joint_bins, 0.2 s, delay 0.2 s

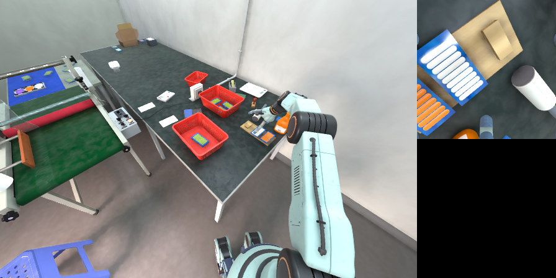R joints 24 61 46 32 55 -14, 690 -218 89, 36 25 -90, 86 -47 21, 142, tips 0 -82 147, 71 41 147, -71 41 147. Torso joints 241. Base. Head -7 50. Camera 51 200 734, 64 -8 -77, -13 -99 0

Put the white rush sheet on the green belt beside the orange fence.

128 132 127 129 125 126 255 128 128 128 128 128 128 128 128 128 128 128 128 128 128 128
